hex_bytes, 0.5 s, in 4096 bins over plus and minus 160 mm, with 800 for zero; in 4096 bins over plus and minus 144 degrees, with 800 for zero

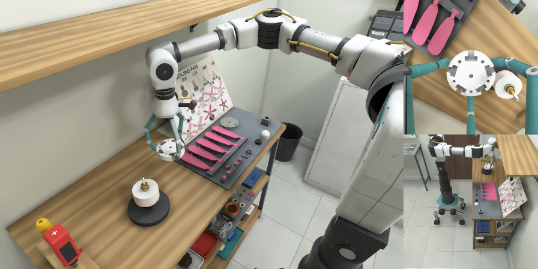R -108 564 650, 0 100 0, -51 0 -86, 90, tips 0 -51 199, 45 27 199, -45 26 199. Base. Camera 1544, 0 61 79, 100 0 0

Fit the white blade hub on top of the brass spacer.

7B7D2B7D77FF7FD80091C80080080080080080080E81A800800800800
